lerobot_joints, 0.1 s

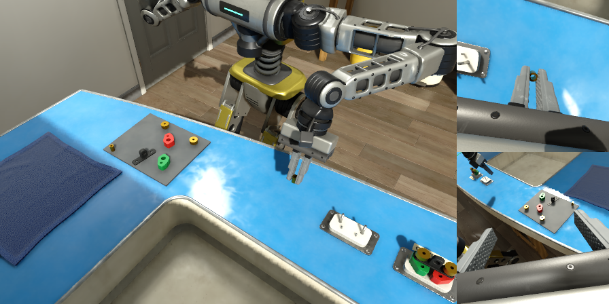R joints 7 57 58 138 -51 93 -3, 250 -246 323, 46 77 -44, 87 -50 2, 110. L joints 70 103 -69 127 -97 72 36, 347 425 109, 33 5 -94, 16 -99 0, 11. Torso joints 398. Base. Camera 784 671 688, -48 -51 -72, -71 70 -3
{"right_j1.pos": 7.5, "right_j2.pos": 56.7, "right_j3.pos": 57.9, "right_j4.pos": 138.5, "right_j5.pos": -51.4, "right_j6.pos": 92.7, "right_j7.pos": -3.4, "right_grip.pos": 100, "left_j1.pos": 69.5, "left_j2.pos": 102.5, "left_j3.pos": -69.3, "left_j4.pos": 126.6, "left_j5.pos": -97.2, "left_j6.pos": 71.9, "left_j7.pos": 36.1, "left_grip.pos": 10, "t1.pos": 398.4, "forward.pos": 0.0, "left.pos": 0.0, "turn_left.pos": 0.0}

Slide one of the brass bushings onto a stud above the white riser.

{"right_j1.pos": 7.6, "right_j2.pos": 57.1, "right_j3.pos": 57.8, "right_j4.pos": 138.3, "right_j5.pos": -51.3, "right_j6.pos": 92.6, "right_j7.pos": -3.3, "right_grip.pos": 100, "left_j1.pos": 68.4, "left_j2.pos": 108.5, "left_j3.pos": -70.5, "left_j4.pos": 120.2, "left_j5.pos": -92.4, "left_j6.pos": 67.9, "left_j7.pos": 23.4, "left_grip.pos": 0, "t1.pos": 396.9, "forward.pos": 0.0, "left.pos": 0.0, "turn_left.pos": 0.0}
